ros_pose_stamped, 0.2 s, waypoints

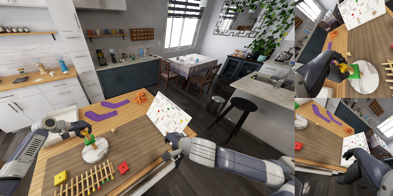R 364 -121 1192, 0 0 -100, 97 26 0, 70, tips 15 5 125, 24 90 126, 6 89 125, -10 40 66, -22 39 60. L 496 414 1112, -1 0 -100, -84 54 1, 22, tips 16 -29 124, 24 -66 125, 6 -67 125, -10 -40 59, -21 -39 53. Base. Head 0 37. Camera 120 1 1707, 80 0 -61, 0 -100 0
right_pose: {position: {x: 0.3638, y: -0.1209, z: 1.1915}, orientation: {x: 0.608, y: 0.794, z: -0.001, w: 0.000}}
right_gripper: {position: 0.0696}
right_thumb: {thumb_x: 0.0152, thumb_y: 0.0046, thumb_z: 0.1248}
right_index: {index_x: 0.0235, index_y: 0.0896, index_z: 0.1255}
right_middle: {middle_x: 0.0059, middle_y: 0.0888, middle_z: 0.1253}
right_ring: {ring_x: -0.0099, ring_y: 0.0402, ring_z: 0.0663}
right_little: {little_x: -0.0217, little_y: 0.0392, little_z: 0.0598}
left_pose: {position: {x: 0.4962, y: 0.4136, z: 1.1119}, orientation: {x: 0.481, y: -0.877, z: -0.002, w: 0.006}}
left_gripper: {position: 0.0224}
left_thumb: {thumb_x: 0.0164, thumb_y: -0.0289, thumb_z: 0.1241}
left_index: {index_x: 0.0235, index_y: -0.0661, index_z: 0.1249}
left_middle: {middle_x: 0.0059, middle_y: -0.0665, middle_z: 0.1249}
left_ring: {ring_x: -0.0096, ring_y: -0.0398, ring_z: 0.0588}
left_little: {little_x: -0.0211, little_y: -0.0394, little_z: 0.0533}
base: {forward: 0.0000, left: 0.0000, turn_left: 0.000}
head: {pan: 0.001, tilt: 0.650}

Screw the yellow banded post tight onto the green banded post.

right_pose: {position: {x: 0.3643, y: -0.1215, z: 1.1914}, orientation: {x: 0.611, y: 0.791, z: 0.001, w: 0.001}}
right_gripper: {position: 0.0695}
right_thumb: {thumb_x: 0.0152, thumb_y: 0.0052, thumb_z: 0.1248}
right_index: {index_x: 0.0235, index_y: 0.0901, index_z: 0.1249}
right_middle: {middle_x: 0.0058, middle_y: 0.0883, middle_z: 0.1254}
right_ring: {ring_x: -0.0100, ring_y: 0.0403, ring_z: 0.0658}
right_little: {little_x: -0.0210, little_y: 0.0392, little_z: 0.0599}
left_pose: {position: {x: 0.4968, y: 0.4125, z: 1.1116}, orientation: {x: 0.267, y: -0.964, z: -0.001, w: 0.002}}
left_gripper: {position: 0.0081}
left_thumb: {thumb_x: 0.0166, thumb_y: -0.0432, thumb_z: 0.1200}
left_index: {index_x: 0.0226, index_y: -0.0595, index_z: 0.1232}
left_middle: {middle_x: 0.0059, middle_y: -0.0580, middle_z: 0.1221}
left_ring: {ring_x: -0.0097, ring_y: -0.0407, ring_z: 0.0573}
left_little: {little_x: -0.0211, little_y: -0.0404, little_z: 0.0513}
base: {forward: 0.0000, left: -0.0001, turn_left: 0.000}
